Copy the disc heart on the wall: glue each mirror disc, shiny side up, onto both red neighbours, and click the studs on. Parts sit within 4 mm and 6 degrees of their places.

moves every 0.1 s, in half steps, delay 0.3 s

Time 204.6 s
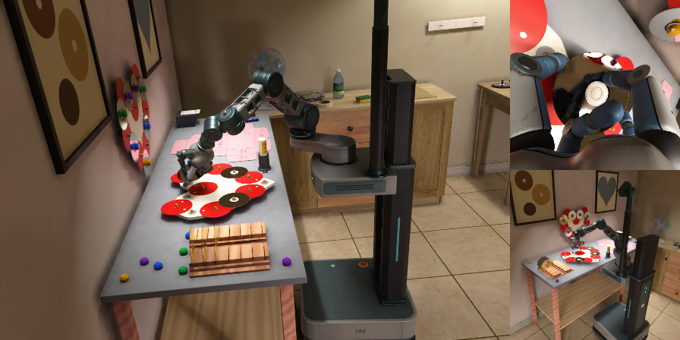C525 R419677645455580539532474591113t500436657i528500658m500568657r523500598e501597650

R497518512
hold
R500500500500500500500
hold
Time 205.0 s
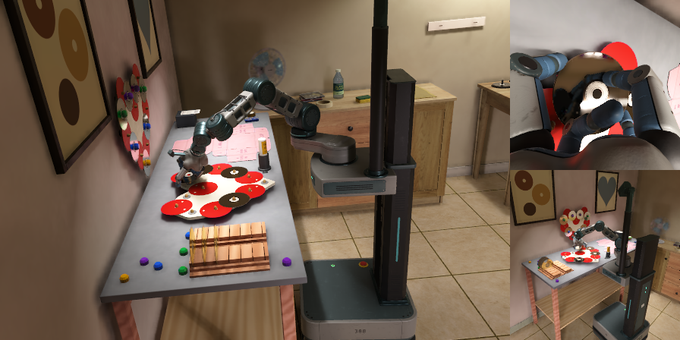C525 R414686657462582544560485579113t500436657i528500658m500568657r523500598e494603652

R499502498
R497512499504500498500
R496522500505500496500
R496526500505500496500
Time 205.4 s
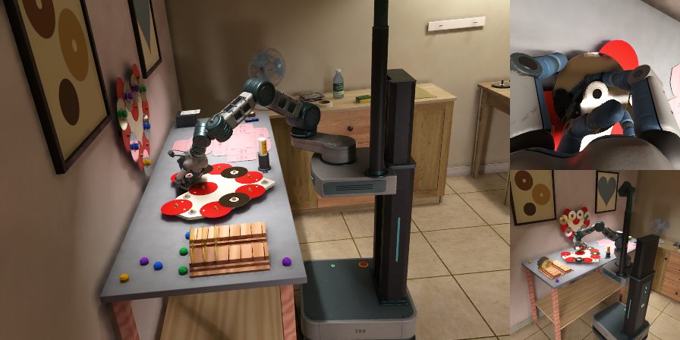C525 R414687657462582544561486578113t500436657i528500658m500568657r523500598e494604653

R498522501
R501518502502500499500
R500514500
R499508498
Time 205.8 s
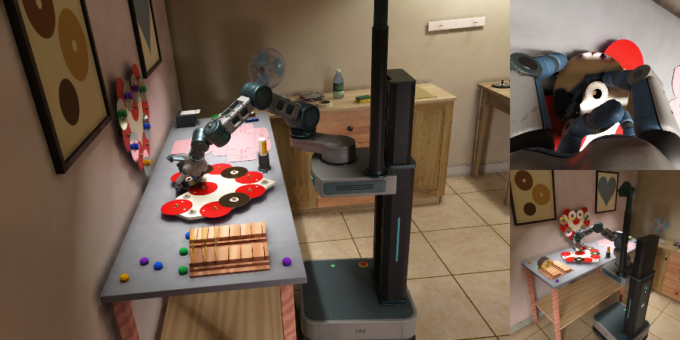C525 R413691657464581546561483578113t500436657i528500658m500568657r523500598e491606650

hold
Rt500499500r501500500
Rt500498500
Rt500491500m500505500r501500501
Rt500489499m500507499
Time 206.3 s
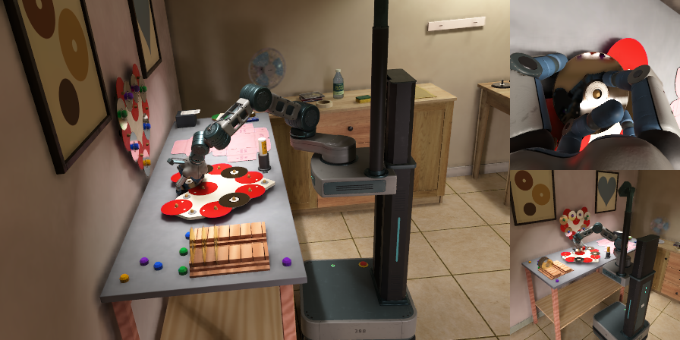C525 R413694657465581547561482577113t500437657i528500658m500568657r523500598e490608650

Rt500489499
Rt500495500m500505500
Rt500500501m500502501
Rt500502501
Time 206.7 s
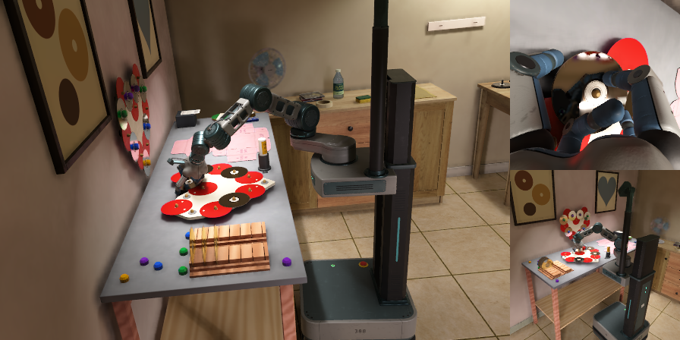C525 R413694657465581547561482577124t500428657i528500658m500571658r524500599e490608650

Rt500502500r499500499
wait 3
R497480493
R492458484
R491436467502494499500
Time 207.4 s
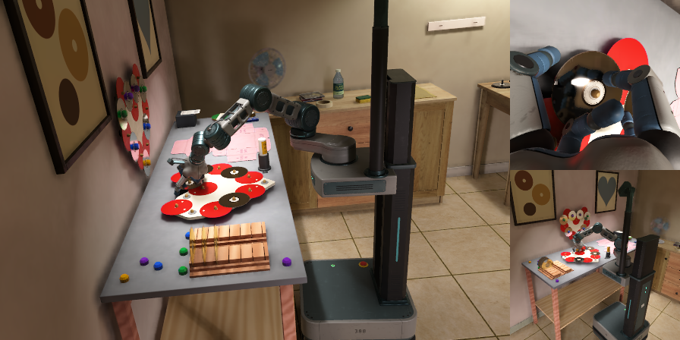C525 R413694657465581547561482577131t500425657i528500658m500575658r523500598e490608650

R497426453505486497500
R511436435513468494500
R525454426520452491500
R535466419523444489500
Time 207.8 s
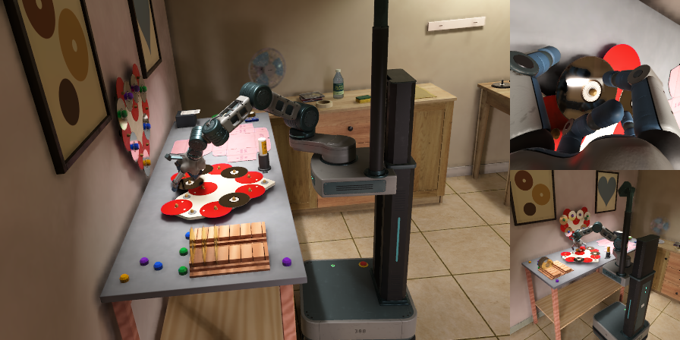C525 R412686654464581546559481578131t500425657i528500658m500575658r523500598e491605648

R538470418523442489500
R539470415522442490500
R540470417522442490500
R537472416522442490500
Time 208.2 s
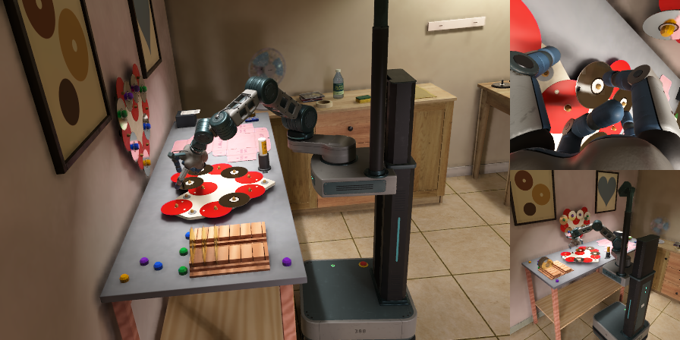C525 R416675638455578543531468590131t500425657i528500658m500575658r523500598e497599642

R537474416522442490500
R537478416522442490500
R538480418522442490500
R537484416522442490500
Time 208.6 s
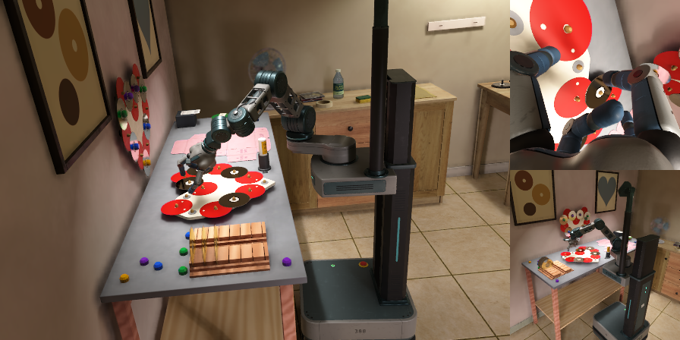C525 R424668620444576533488453587131t500425657i528500658m500575658r523500598e506593638

R537488416524442491500
R537492416527444496500e520504477
R538496413529446501500
R539500415532448507500
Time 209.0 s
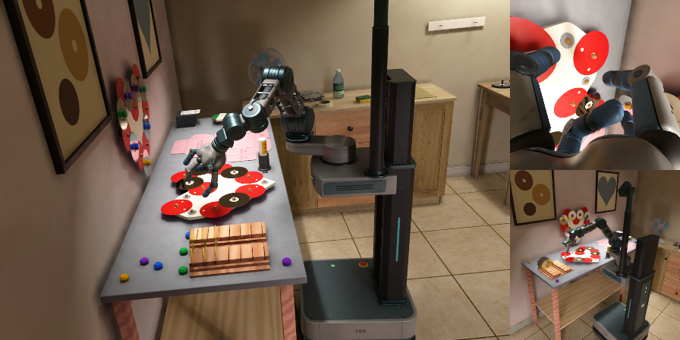C525 R432664601438576520450442565131t500425657i528500658m500575658r523500598e512589635

R538506413536448510500
R538510413536450511500
R537512416535450512500
R539516415535448512500
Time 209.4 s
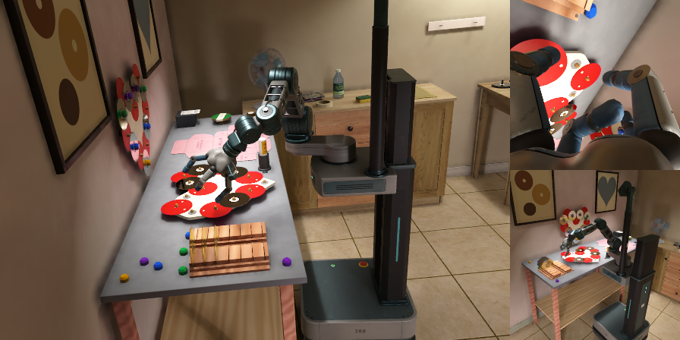C525 R440663583432573509431432526131t500425657i528500658m500575658r523500598e517590628

R539518415535448512500
R539520415535448512500
R538520413535448512500
R537520416535448512500
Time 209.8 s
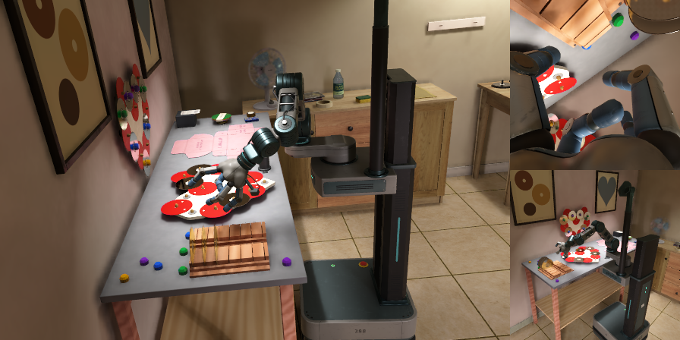C525 R448665564424565500436426480131t500425657i528500658m500575658r523500598e522593617

R536522417535450512500
R528528418534450515500
R514536427534452515500
R495544443532456516500
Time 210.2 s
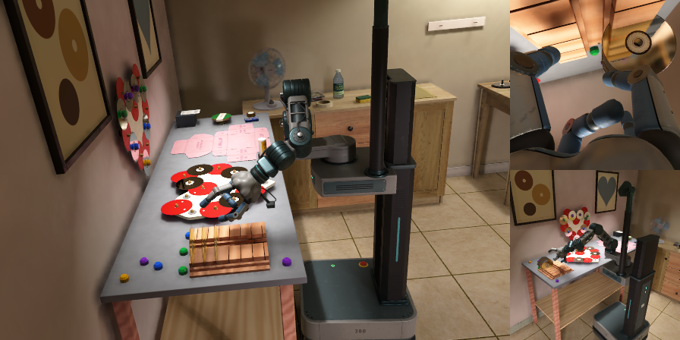C525 R456670545421560487458432440131t500425657i528500658m500575658r523500598e526597607

R480548458526464518500
R475540476518478514500
R475528490507490506500
R475520499501496502500
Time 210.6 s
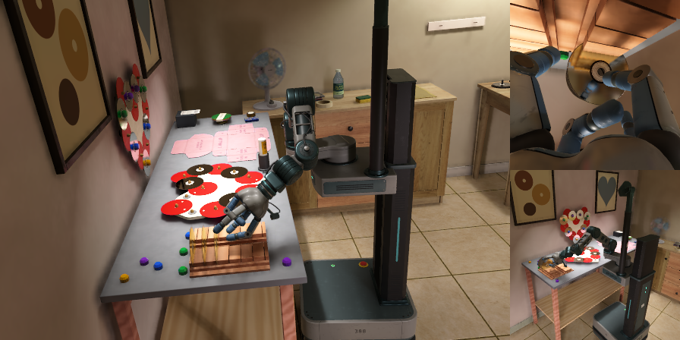C525 R459677529421556474490448415131t500425657i528500658m500575658r523500598e527603598

R476516500
R485510501
hold
R501500502
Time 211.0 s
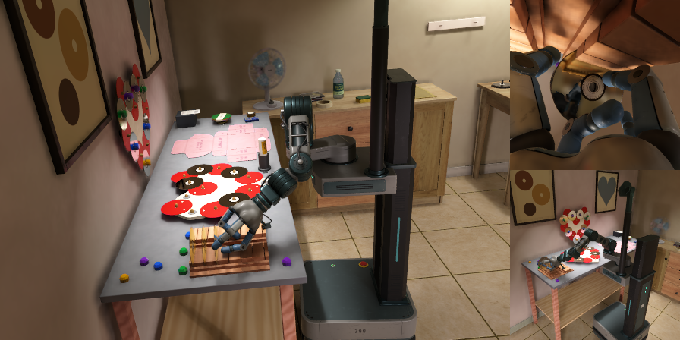C525 R454684525421553470503455411131t500425657i528500658m500575658r523500598e524608594

hold
Rt500509501m500494501
Rm500493501
Rt500508500
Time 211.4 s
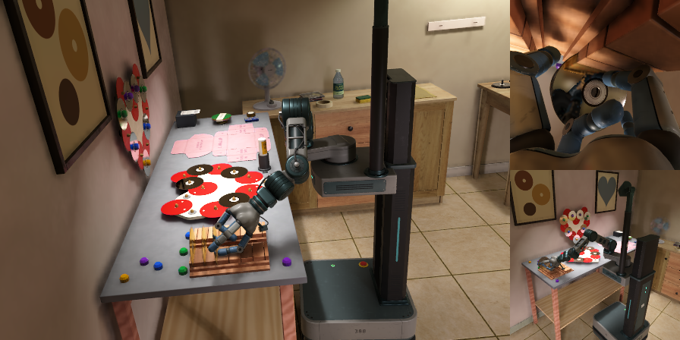C525 R452685525421553470503455411131t500425657i528500658m500575658r523500598e523609594

Rt500504499m500496500
Rm500497500
Rt500503500m500497500
Rt500505500m500496500
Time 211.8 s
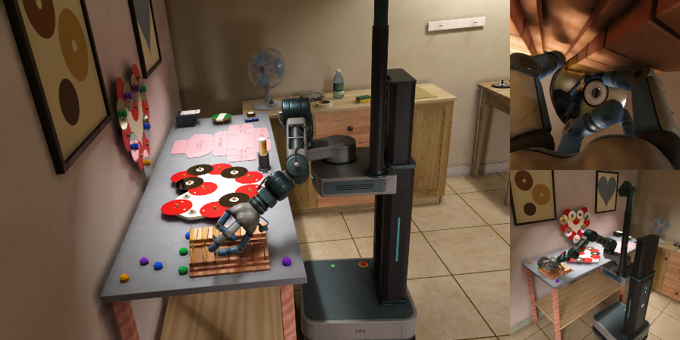C525 R452685525421553470503455411118t500433658i528500658m500570659r523500598e523609594

Rm500495500
Rt500506500
Rt500505501m500494501
Rm500493500
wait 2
R500482500
R501462502
